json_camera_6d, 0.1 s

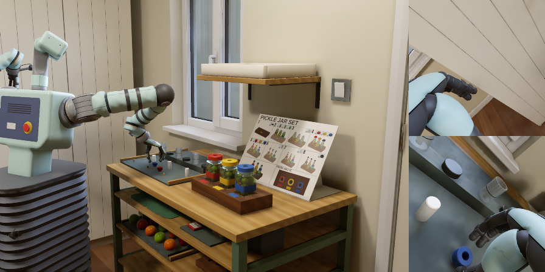R -234 114 1955, 1 98 19, 95 -7 30, 37, tips 13 14 105, 20 64 105, 5 64 105. L -977 -228 2125, 1 98 19, 61 14 -78, 81, tips 13 10 103, 18 -89 104, 3 -90 105. Base. Camera 525, -1 -98 -19
{"right": {"position": [-0.234, 0.114, 1.955], "rotation": [-0.313, -0.177, 0.933, 0.950, -0.072, 0.304], "gripper": 0.037, "thumb": [0.013, 0.014, 0.105], "index": [0.020, 0.064, 0.105], "middle": [0.005, 0.064, 0.105]}, "left": {"position": [-0.977, -0.228, 2.125], "rotation": [0.791, -0.125, 0.599, 0.612, 0.142, -0.778], "gripper": 0.081, "thumb": [0.013, 0.010, 0.103], "index": [0.018, -0.089, 0.104], "middle": [0.003, -0.090, 0.105]}, "base": [0.000, 0.000, 0.000]}

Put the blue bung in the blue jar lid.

{"right": {"position": [-0.234, 0.123, 1.956], "rotation": [-0.313, -0.178, 0.933, 0.950, -0.073, 0.305], "gripper": 0.032, "thumb": [0.013, 0.019, 0.105], "index": [0.020, 0.060, 0.105], "middle": [0.005, 0.061, 0.105]}, "left": {"position": [-0.977, -0.227, 2.125], "rotation": [0.791, -0.124, 0.599, 0.612, 0.142, -0.778], "gripper": 0.081, "thumb": [0.013, 0.010, 0.103], "index": [0.018, -0.089, 0.104], "middle": [0.003, -0.090, 0.105]}, "base": [0.000, 0.000, 0.000]}
